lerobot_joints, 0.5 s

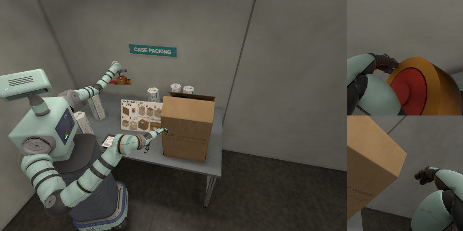R joints 65 69 -35 94 99 -60 23, 591 -235 544, 36 22 -91, 77 48 42, 81, tips 12 -31 89, 17 110 90, 4 111 90. L joints 26 64 42 52 30 -106 74, 292 831 374, 0 2 -100, 14 -99 -2, 81, tips 13 14 100, 18 -99 97, 4 -98 100. Torso joints 343. Base. Camera 590 -771 1157, 12 76 -64, 99 -16 0
{"right_j1.pos": 65.3, "right_j2.pos": 69.0, "right_j3.pos": -35.4, "right_j4.pos": 94.3, "right_j5.pos": 98.8, "right_j6.pos": -60.3, "right_j7.pos": 23.4, "right_grip.pos": 100, "right_thumb_x.pos": 12.5, "right_thumb_y.pos": -31.3, "right_thumb_z.pos": 89.2, "right_index_x.pos": 17.5, "right_index_y.pos": 109.8, "right_index_z.pos": 89.8, "right_middle_x.pos": 3.6, "right_middle_y.pos": 110.9, "right_middle_z.pos": 90.4, "left_j1.pos": 26.4, "left_j2.pos": 63.6, "left_j3.pos": 42.3, "left_j4.pos": 52.0, "left_j5.pos": 30.4, "left_j6.pos": -105.6, "left_j7.pos": 74.0, "left_grip.pos": 100, "left_thumb_x.pos": 13.2, "left_thumb_y.pos": 14.4, "left_thumb_z.pos": 100.4, "left_index_x.pos": 18.1, "left_index_y.pos": -99.1, "left_index_z.pos": 97.4, "left_middle_x.pos": 3.6, "left_middle_y.pos": -98.2, "left_middle_z.pos": 100.3, "t1.pos": 342.8, "forward.pos": 0.0, "left.pos": 0.0, "turn_left.pos": 0.0}

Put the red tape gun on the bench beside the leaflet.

{"right_j1.pos": 65.3, "right_j2.pos": 69.1, "right_j3.pos": -35.4, "right_j4.pos": 94.3, "right_j5.pos": 98.8, "right_j6.pos": -60.3, "right_j7.pos": 23.4, "right_grip.pos": 100, "right_thumb_x.pos": 12.6, "right_thumb_y.pos": -31.3, "right_thumb_z.pos": 89.2, "right_index_x.pos": 17.4, "right_index_y.pos": 109.8, "right_index_z.pos": 89.8, "right_middle_x.pos": 3.7, "right_middle_y.pos": 110.9, "right_middle_z.pos": 90.4, "left_j1.pos": 26.8, "left_j2.pos": 53.8, "left_j3.pos": 43.2, "left_j4.pos": 72.1, "left_j5.pos": 37.7, "left_j6.pos": -116.7, "left_j7.pos": 68.0, "left_grip.pos": 100, "left_thumb_x.pos": 13.3, "left_thumb_y.pos": -10.4, "left_thumb_z.pos": 105.4, "left_index_x.pos": 17.0, "left_index_y.pos": -85.0, "left_index_z.pos": 102.4, "left_middle_x.pos": 4.3, "left_middle_y.pos": -85.9, "left_middle_z.pos": 102.6, "t1.pos": 342.9, "forward.pos": -0.1, "left.pos": 0.1, "turn_left.pos": 0.0}
